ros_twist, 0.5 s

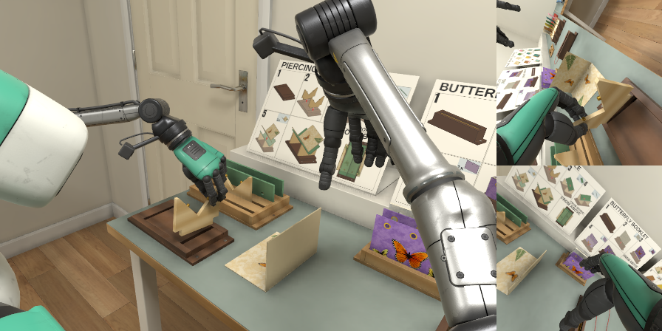R 550 -216 1072, 0 0 -100, 100 0 0, 96, tips 15 -12 123, 21 106 124, 4 106 125, -13 107 122, -28 104 102. L 590 99 899, 38 -1 -92, 5 100 1, 3, tips 15 -37 124, 24 -55 126, 7 -55 125, -10 -43 56, -22 -42 51. Base. Camera 90 -417 1278, 71 59 -39, 64 -77 1

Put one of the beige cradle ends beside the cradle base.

right_twist: {linear: {x: 0.000, y: 0.000, z: 0.000}, angular: {x: 0.00, y: 0.00, z: 0.00}}
right_gripper: {position: 0.096}
right_thumb: {thumb_x: 0.000, thumb_y: 0.000, thumb_z: 0.000}
right_index: {index_x: 0.000, index_y: 0.000, index_z: 0.000}
right_middle: {middle_x: 0.000, middle_y: 0.000, middle_z: 0.000}
right_ring: {ring_x: 0.000, ring_y: 0.000, ring_z: 0.000}
right_little: {little_x: 0.000, little_y: 0.000, little_z: 0.000}
left_twist: {linear: {x: -0.002, y: 0.000, z: -0.013}, angular: {x: -0.05, y: -0.04, z: -0.05}}
left_gripper: {position: 0.000}
left_thumb: {thumb_x: 0.000, thumb_y: 0.000, thumb_z: 0.000}
left_index: {index_x: 0.000, index_y: 0.000, index_z: 0.000}
left_middle: {middle_x: 0.000, middle_y: 0.000, middle_z: 0.000}
left_ring: {ring_x: 0.000, ring_y: 0.000, ring_z: 0.000}
left_little: {little_x: 0.000, little_y: 0.000, little_z: 0.000}
cmd_vel: {linear: {x: 0.000, y: 0.000}, angular: {z: 0.000}}
